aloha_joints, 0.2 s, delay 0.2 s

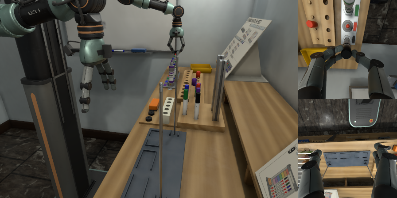R joints -32 2 134 1 -103 -89, 242 -241 997, 0 0 -100, 0 100 0, 126, tips 0 -75 146, 12 74 147, -12 74 147. L joints -5 55 70 59 -74 -17, 364 612 959, 0 0 -100, -100 0 0, 18, tips 0 18 145, 12 -18 146, -12 -18 146. Torso joints 930. Base. Camera 487 -689 1201, -21 89 -41, 97 22 -2
[-0.086, 0.966, 1.225, 1.023, -1.293, -0.298, 0.14, 0.000, 0.018, 0.145, 0.012, -0.018, 0.146, -0.012, -0.018, 0.146, -0.550, 0.029, 2.346, 0.024, -1.797, -1.550, 1.00, 0.000, -0.075, 0.146, 0.012, 0.074, 0.147, -0.012, 0.074, 0.147, 0.930, 0.000, 0.000, 0.000]

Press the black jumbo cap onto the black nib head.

[-0.147, 1.053, 1.349, 1.096, -1.319, -0.202, 0.33, 0.000, 0.030, 0.145, 0.012, -0.030, 0.146, -0.012, -0.030, 0.146, -0.550, 0.033, 2.347, 0.028, -1.798, -1.547, 1.00, 0.000, -0.075, 0.146, 0.012, 0.074, 0.147, -0.012, 0.074, 0.147, 0.930, 0.000, 0.000, 0.000]
